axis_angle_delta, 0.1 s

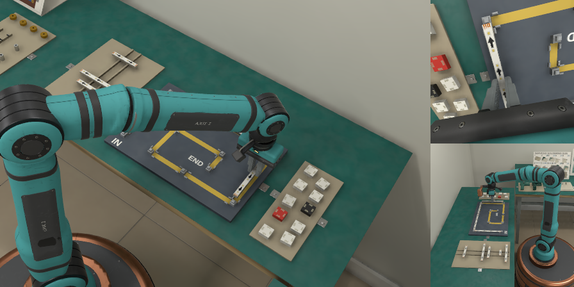R 450 -412 42, 0 1 -100, 22 98 1, 13. Camera -392 -541 1179, 60 18 -78, 36 -93 7

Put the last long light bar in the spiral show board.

position: -0.1 -0.4 -0.2; rotation: -0.42 0.09 -0.90 0.9; gripper: 0.0
